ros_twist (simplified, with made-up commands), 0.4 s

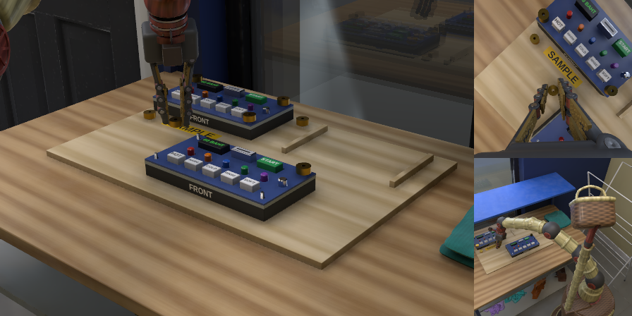R 611 565 73, 11 22 -97, 91 -42 1, 22. Base. Camera -5 -603 589, 49 76 -42, 83 -55 -3

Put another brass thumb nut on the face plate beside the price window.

twist: {linear: {x: 0.001, y: -0.170, z: 0.047}, angular: {x: 0.00, y: -0.01, z: 0.33}}
gripper: {position: 0.016}
cmd_vel: {linear: {x: 0.000, y: 0.000}, angular: {z: 0.000}}
